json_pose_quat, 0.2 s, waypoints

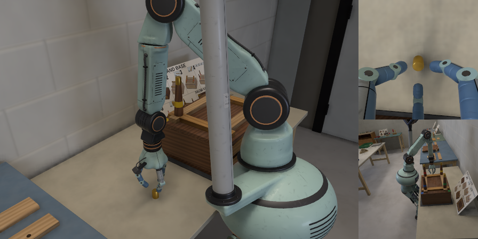R 217 226 56, 0 0 -100, 100 -9 0, 43, tips 0 -29 146, 26 15 146, -25 14 147. Base. Camera -530 626 752, 73 -50 -47, -57 -82 -1
{"arm": {"position": [0.217, 0.226, 0.056], "rotation": [0.000, 0.737, 0.676, -0.001], "gripper": 0.043, "thumb": [0.000, -0.029, 0.146], "index": [0.026, 0.015, 0.146], "middle": [-0.025, 0.014, 0.147]}, "base": [0.000, 0.000, 0.000]}

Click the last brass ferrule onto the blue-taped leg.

{"arm": {"position": [0.217, 0.226, 0.031], "rotation": [-0.001, 0.736, 0.677, 0.002], "thumb": [0.000, -0.030, 0.146], "index": [0.027, 0.015, 0.146], "middle": [-0.026, 0.015, 0.147]}}
